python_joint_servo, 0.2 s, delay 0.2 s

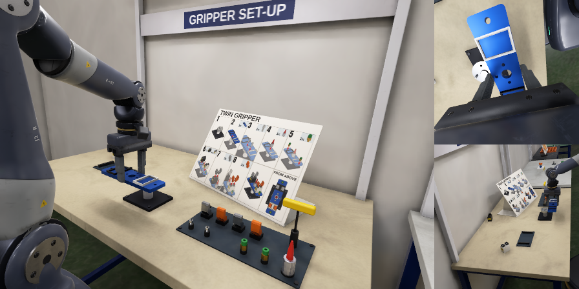R joints -20 7 101 1 71 109, 365 112 106, -1 1 -100, -100 0 1, 58. Torso joints 406. Base. Camera -42 -423 373, 82 51 -26, 54 -84 5
arm.servo_j([-0.345, 0.127, 1.771, 0.010, 1.247, 1.910])
arm.gripper.move(0.058)
torso.move(0.406)
base.move(0.000, 0.000, 0.000)

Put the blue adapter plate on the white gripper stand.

arm.servo_j([-0.334, 0.154, 1.745, 0.010, 1.247, 1.900])
arm.gripper.move(0.048)
